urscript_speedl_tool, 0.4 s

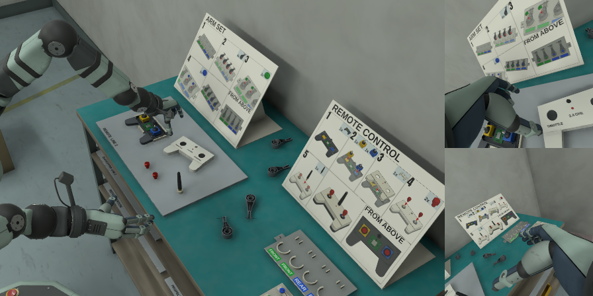R -197 836 748, 42 40 81, 85 13 -51, 81, tips 13 -10 103, 18 89 104, 3 90 105, -11 90 102. L -144 1006 1260, 25 97 2, -36 11 -93, 48, tips 13 2 105, 12 -80 106, 6 -37 62, -8 -34 55. Base. Camera 1099, 0 66 75, 100 0 0

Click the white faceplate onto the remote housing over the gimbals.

speedl(in_tool([0.000, 0.000, 0.000, 0.00, 0.00, 0.00]), a=5) # right
rq_move(0) # right
set_thumb([0.000, 0.000, 0.000]) # right
set_index([0.000, 0.000, 0.000]) # right
set_middle([0.000, 0.000, 0.000]) # right
set_ring([0.000, 0.000, 0.000]) # right
speedl(in_tool([0.109, 0.046, 0.069, -0.32, -0.43, 0.72]), a=5) # left
rq_move(101) # left
set_thumb([0.000, 0.000, 0.000]) # left
set_index([0.000, 0.000, 0.000]) # left
set_middle([0.000, 0.000, 0.000]) # left
set_ring([0.000, 0.000, 0.000]) # left
set_base([0.000, 0.000, 0.000])
